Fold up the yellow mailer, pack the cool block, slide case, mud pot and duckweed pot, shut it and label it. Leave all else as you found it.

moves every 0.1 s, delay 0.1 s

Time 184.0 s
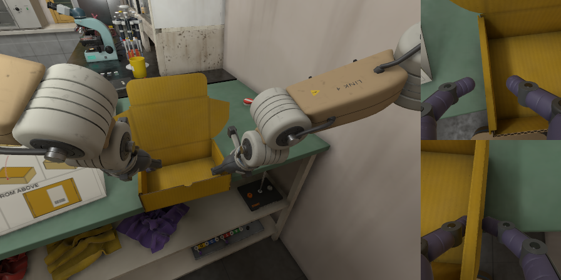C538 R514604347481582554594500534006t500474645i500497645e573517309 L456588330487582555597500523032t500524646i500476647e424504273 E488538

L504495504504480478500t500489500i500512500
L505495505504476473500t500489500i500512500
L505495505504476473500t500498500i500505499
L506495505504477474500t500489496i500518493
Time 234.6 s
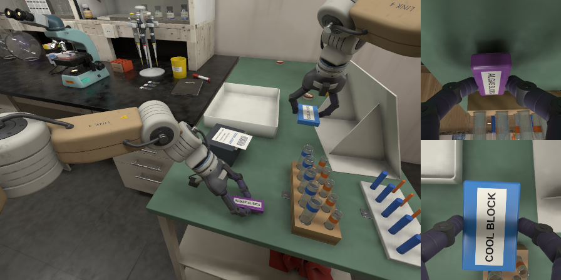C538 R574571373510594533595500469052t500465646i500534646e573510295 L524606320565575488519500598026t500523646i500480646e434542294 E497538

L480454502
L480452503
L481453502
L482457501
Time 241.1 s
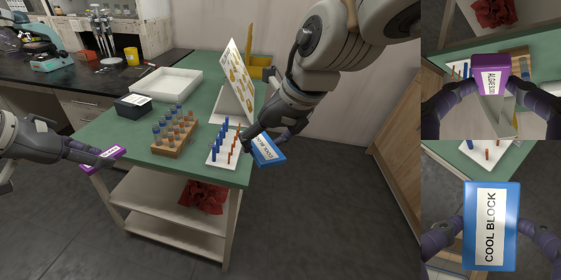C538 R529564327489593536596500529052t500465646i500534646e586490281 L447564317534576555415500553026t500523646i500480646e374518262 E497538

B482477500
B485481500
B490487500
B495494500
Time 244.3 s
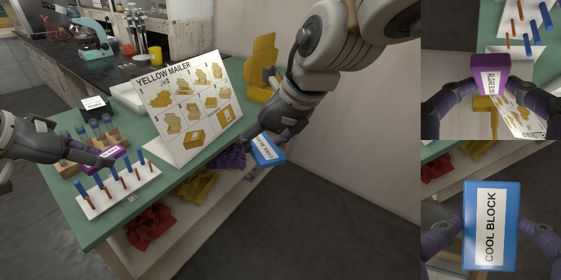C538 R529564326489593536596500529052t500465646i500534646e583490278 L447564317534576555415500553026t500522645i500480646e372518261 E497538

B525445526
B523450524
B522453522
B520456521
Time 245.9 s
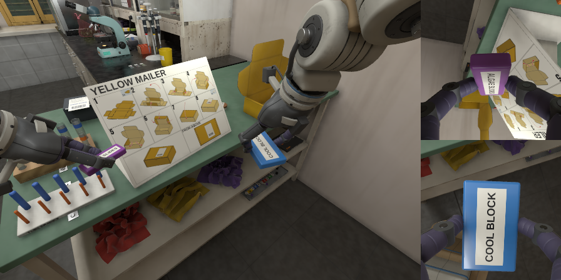C538 R529564326489593536596500529052t500465646i500534646e587490280 L447564317535576555415500553026t500522645i500480646e375518262 E497538

B509480510
B511475512
B514470514
B516466516
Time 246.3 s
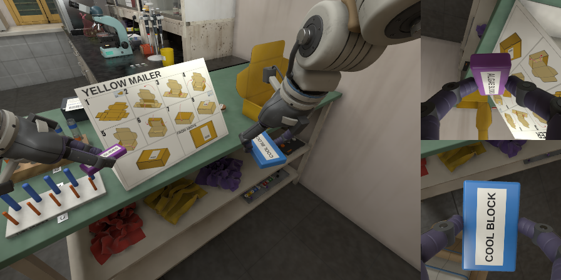C538 R529564327489593536596500529052t500465646i500534646e585490279 L448564317534576555415500553026t500522645i500480646e374518262 E497538

B518461519
B519457521
B521454522
B523451523
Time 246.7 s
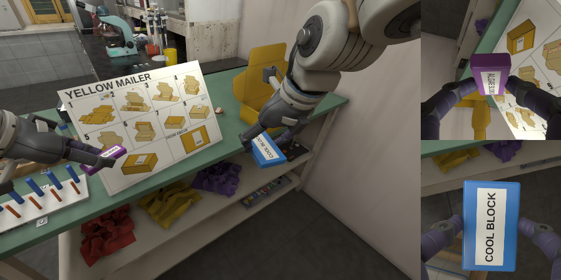C538 R529564327489593536596500529052t500465646i500534646e585490278 L448564317534576555415500553026t500522645i500480646e373518261 E497538

B525447525
B526443527
B527440529
B529439530
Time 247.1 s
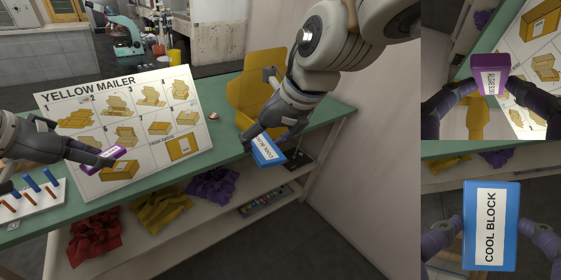C538 R529564327489593536596500529052t500465646i500534646e586490280 L447564317534576555415500553026t500522645i500480646e375518262 E497538

B530437530
B530436530
B531435532
B531435532
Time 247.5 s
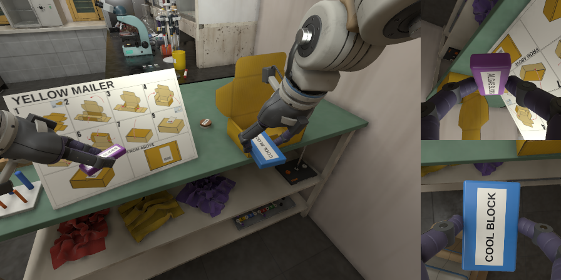C538 R529564327489593536596500529052t500465646i500534646e583490277 L447564317534576555415500553026t500522645i500480646e372518261 E497538

B531434531
B531433532
B530435532
B530437531
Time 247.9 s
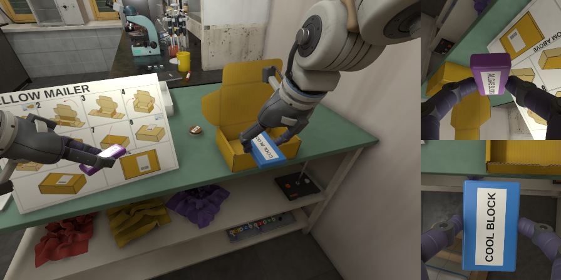C538 R529564326489593536596500529052t500465646i500534646e583490277 L447564317534576555415500553026t500522645i500480646e371518261 E497538

B530437530
B528439529
B527441528
B527443527
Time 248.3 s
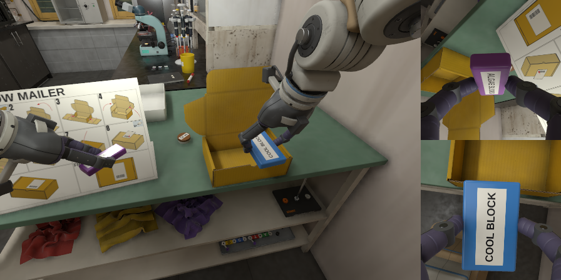C538 R529564326489593536596500529052t500465646i500534646e586490280 L447564317534576555415500553026t500522645i500480646e374518261 E497538

B525446526
B524448525
B522451523
B520457521
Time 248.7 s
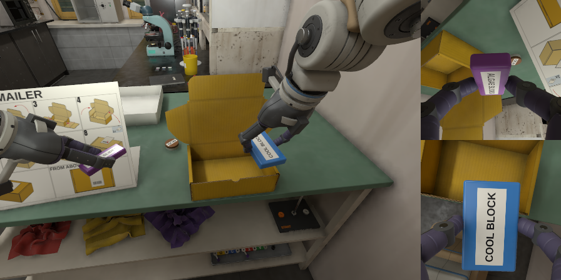C538 R529564326489593536596500529052t500465646i500534646e586490280 L447564317534576555415500553026t500522645i500480646e374518261 E497538

B519460519
B516465517
B514469515
B512474512
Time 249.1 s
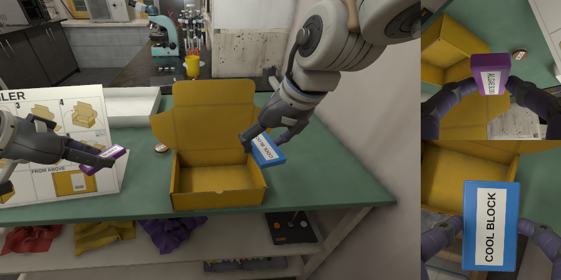C538 R529564326489593536596500529052t500465646i500534646e585490279 L447564317534576555415500553026t500522645i500480646e373518261 E497538

B509479510
B507484508
B505489505
B503494503
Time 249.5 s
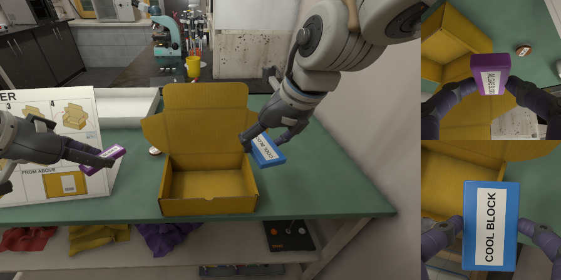C538 R529564326489593536596500529052t500465646i500534646e586490280 L447564317534576555415500553026t500522645i500480646e374518261 E497538

hold
hold
hold
hold
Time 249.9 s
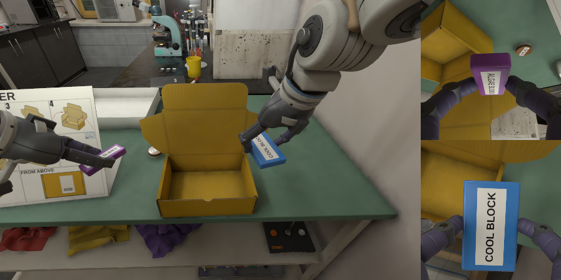C538 R529564326489593536596500529052t500465646i500534646e586490280 L447564317534576555415500553026t500522645i500480646e375518261 E497538

hold
R485512502499505500500
R469525505499510500500
R462531507499512500500
R464531507499512500500
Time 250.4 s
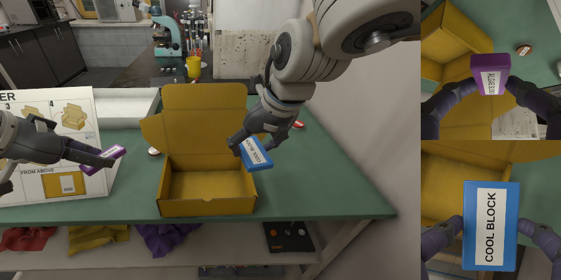C538 R520572328493593535598500520052t500465646i500534646e572494286 L447564317534576555415500553026t500522645i500480646e375518261 E497538

R470532506499510500500
R475535505500508500500
R485536505500505500500
R493536505
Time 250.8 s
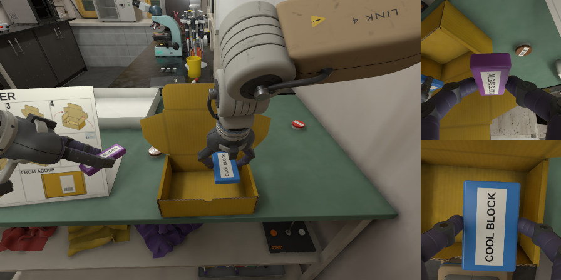C538 R509585331498594534600500507052t500465646i500534646e559502290 L447564317534576555415500553026t500522645i500480646e375518261 E497538

R499535506501501501500
R500534505
R501528502
R501519501
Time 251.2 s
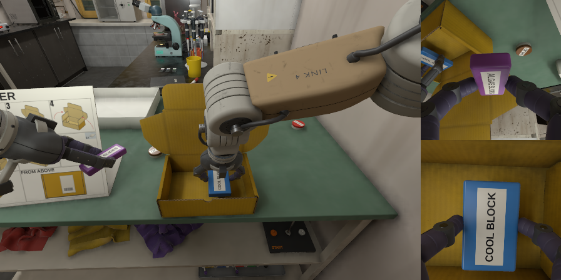C538 R507603334499594534600500504052t500465646i500534646e554514295 L447564317534576555415500553026t500522645i500480646e375518261 E497538

R501514500
R501511499
R501506499
R501501498
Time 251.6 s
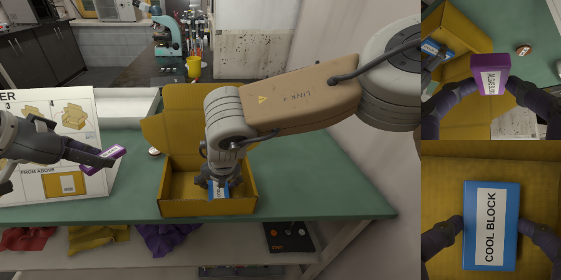C538 R507609334499594534600500504052t500465646i500534646e553517296 L447564317534576555415500553026t500522645i500480646e375518261 E497538

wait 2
Rt500512498i500482496
Rt500504499i500494499
Rt500499500i500501500
Rt500497500i500503500
Rt500495500i500505500
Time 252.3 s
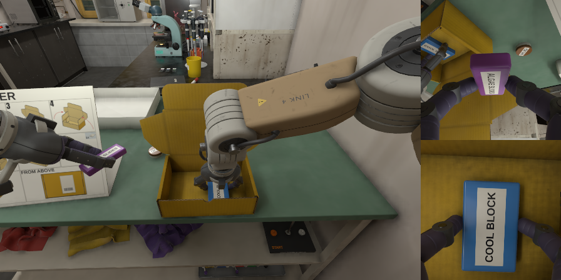C538 R507610334498594534600500504056t500463646i500536646e553518296 L447564317534576555415500553026t500522645i500480646e375518261 E497538

Rt500490500i500511500
Rt500492500i500509500
Rt500495500
Rt500499500i500502500
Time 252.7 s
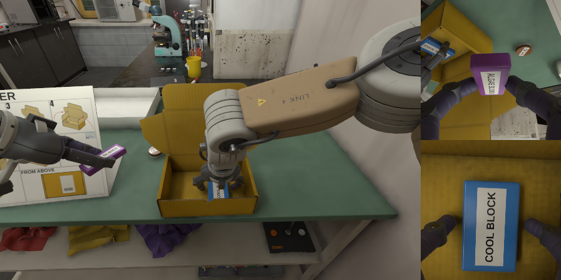C538 R507610334498594534600500504073t500454646i500544646e553518296 L447564317534576555415500553026t500522645i500480646e375518261 E497538

hold
R501498499
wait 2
R501498499
R501495499
R502485498
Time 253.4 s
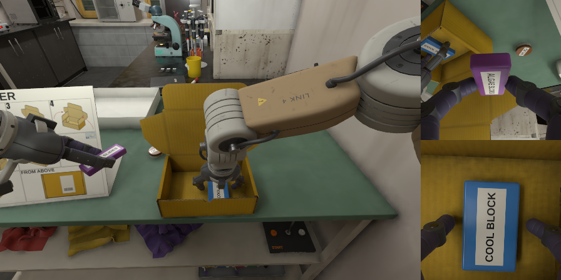C538 R507609334498594534600500504075t500454646i500545646e553517296 L447564317534576555415500553026t500522645i500480646e375518261 E497538

R503474495
R503462492
R504454489
R504450488e507468484
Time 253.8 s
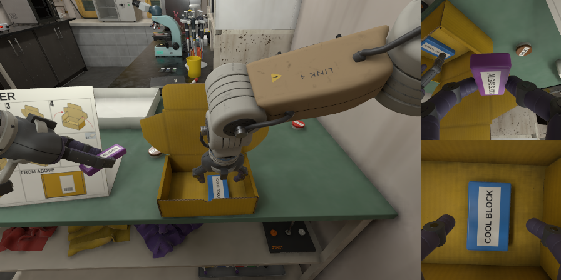C538 R508594331498594535600500504075t500454646i500545646e557507293 L447564317534576555415500553026t500522645i500480646e375518261 E497538

R506453488499503501500
R512468494499517506500
R518481500499532512500e516490496
R521488503499540515500e517493498
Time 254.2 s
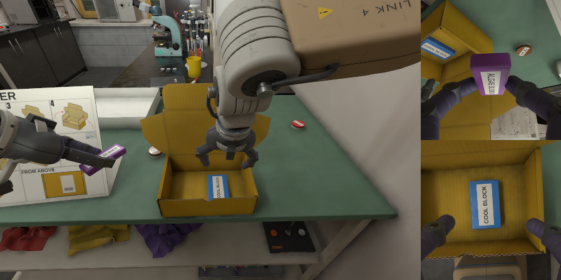C538 R511580329498594534599507487075t500454646i500545646e561499289 L447564317534576555415500553026t500522645i500480646e375518262 E497538

R522489503499541515500e518497500
R521490503499540515500e517496498
R521490502499541515500e517496498 L504499499
R521490502499541515500e516495496 L522503502500498500500e517487515
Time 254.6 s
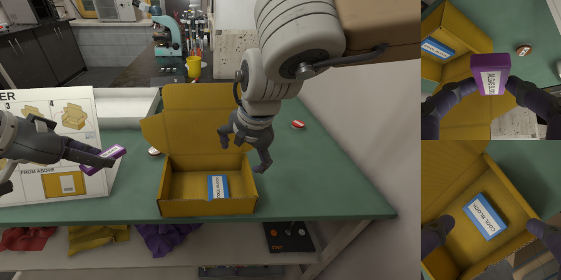C538 R520576331497594535569527433075t500454646i500545646e569496287 L447564317534576555415500553026t500522645i500480646e375518261 E497538

R522493503499540515500e517497497 L540507505499496501500e536478529
R523494504499541515500e518501499 L548508506499496501500e547475533
R522494503498541516500e517500498 L551509506499496501500e551479531
R520495502498540516500e517499497 L548509505500496500500e553487528
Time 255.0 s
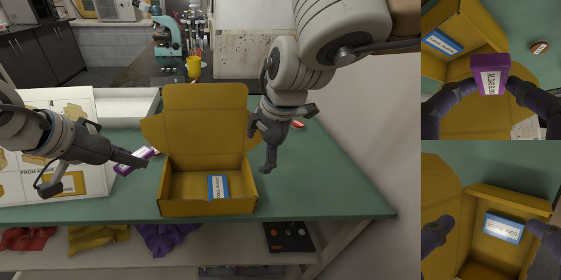C538 R530573333496594534501534406075t500454646i500545646e580495285 L467569320530578555412500548026t500522645i500480646e394507275 E497538

R520495502498540515500e518502499 L547509505500496500500
R520496502498540515500e519506501 L548509506499496500500
R521498503498541516500e520507500 L549511506499496500500e559493513
R521499503497540516500e518503496 L547512507500496500500e556496508
